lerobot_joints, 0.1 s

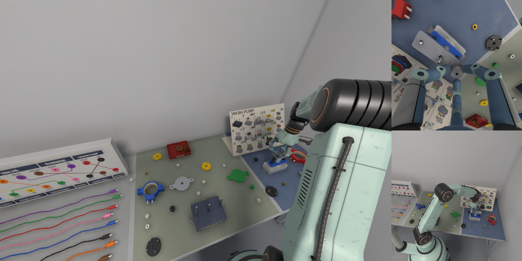R joints 47 28 92 6 56 -151, 353 -389 160, -1 0 -100, -19 98 0, 30, tips 0 -23 147, 20 12 146, -19 12 147. Torso joints 289. Base. Camera 52 183 700, 73 -24 -64, -32 -95 0
{"j1.pos": 47.4, "j2.pos": 28.3, "j3.pos": 91.8, "j4.pos": 6.1, "j5.pos": 55.6, "j6.pos": -151.4, "grip.pos": 21, "thumb_x.pos": 0.0, "thumb_y.pos": -22.7, "thumb_z.pos": 146.9, "index_x.pos": 19.7, "index_y.pos": 11.6, "index_z.pos": 146.3, "middle_x.pos": -19.4, "middle_y.pos": 11.7, "middle_z.pos": 146.5, "t1.pos": 288.8, "forward.pos": 0.0, "left.pos": 0.0, "turn_left.pos": 0.0}

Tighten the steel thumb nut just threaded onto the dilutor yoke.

{"j1.pos": 47.4, "j2.pos": 28.4, "j3.pos": 92.0, "j4.pos": 6.0, "j5.pos": 55.3, "j6.pos": -167.8, "grip.pos": 21, "thumb_x.pos": 0.0, "thumb_y.pos": -22.2, "thumb_z.pos": 146.8, "index_x.pos": 19.8, "index_y.pos": 11.7, "index_z.pos": 146.3, "middle_x.pos": -19.5, "middle_y.pos": 11.9, "middle_z.pos": 146.5, "t1.pos": 288.8, "forward.pos": 0.1, "left.pos": -0.1, "turn_left.pos": 0.0}
